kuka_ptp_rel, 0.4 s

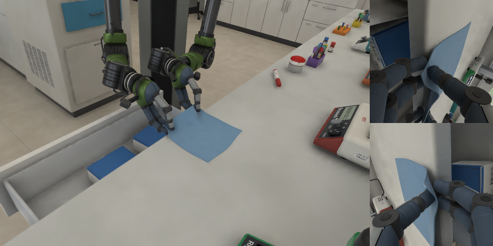R joints -7 14 95 73 -39 115, 701 -5 181, 58 57 -58, -42 -41 -81, 0, tips 0 -2 146, 12 11 147, -12 12 147. L joints -37 7 104 -88 -69 -101, 612 83 183, 74 37 -56, 41 41 82, 0, tips 0 3 146, 12 -13 146, -12 -7 148. Torso joints 525. Camera 1270 -49 616, -79 12 -60, 10 99 7

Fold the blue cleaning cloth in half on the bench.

R: PTP_REL {A1 -3.02, A2 9.08, A3 0.19, A4 -25.38, A5 -12.31, A6 23.49}
R: SET_thumb({thumb_x 0.0, thumb_y 2.0, thumb_z -1.0})
R: SET_index({index_x 0.0, index_y -1.9, index_z -1.0})
R: SET_middle({middle_x 0.0, middle_y -1.5, middle_z -0.6})
L: PTP_REL {A1 5.41, A2 5.37, A3 6.24, A4 19.47, A5 -5.24, A6 -14.21}
